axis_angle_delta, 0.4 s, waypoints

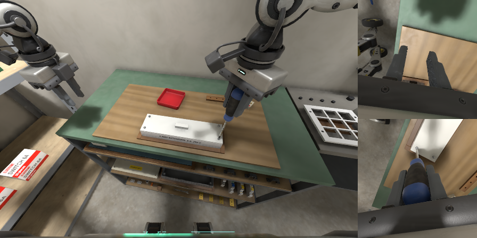R 353 -140 212, 0 0 -100, 87 50 0, 29. L 441 338 169, 0 0 -100, 98 -19 0, 33. Base. Head 0 50. Camera 117 0 451, 64 0 -77, 0 -100 0

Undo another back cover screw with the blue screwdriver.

right position: 0.0 0.0 -0.7; rotation: 0.02 0.02 -1.00 2.4; gripper: 0.0
left position: 0.0 0.0 0.0; rotation: 0.44 -0.90 0.00 0.3
base: 0.0 0.0 0.0
head: 0.4 -1.0
